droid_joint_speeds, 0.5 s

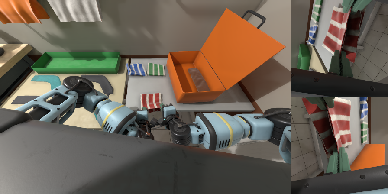R joints 92 31 -111 127 -8 -78 7, 444 -40 812, 79 31 -53, 49 19 85, 3. L joints 92 14 -115 124 4 -114 36, 409 55 812, 84 10 -53, -51 -17 -85, 3. Torso joints 407. Base. Head 9 57. Camera 182 11 1299, 53 9 -84, 16 -99 0

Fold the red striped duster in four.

[-0.01, 0.00, 0.00, -0.02, 0.01, 0.03, 0.00, 0.98, -0.01, 0.00, 0.00, -0.02, 0.01, 0.03, 0.00, 0.96, 0.000, 0.000, 0.000, 0.000, 0.00, 0.00]
